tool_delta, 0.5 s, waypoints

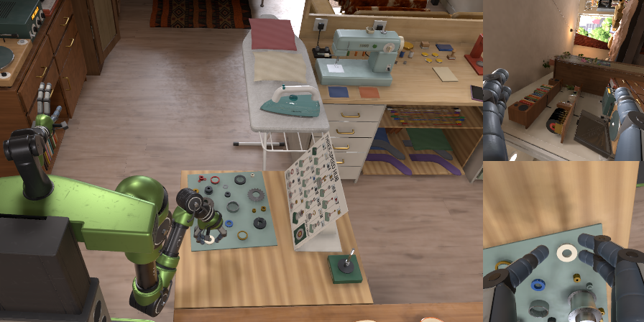R -26 1375 929, 0 100 0, -100 0 1, 36, tips 0 -27 145, 12 26 147, -12 26 147. L -628 1027 1281, 2 -32 95, 1 95 32, 126, tips 0 75 145, 12 -74 147, -12 -74 147. Base. Camera 2203, 5 71 70, 100 -7 0

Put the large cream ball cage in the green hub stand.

R458504539500501467501t500500500i500500499m500500499 L500501500500500500500 B500500500
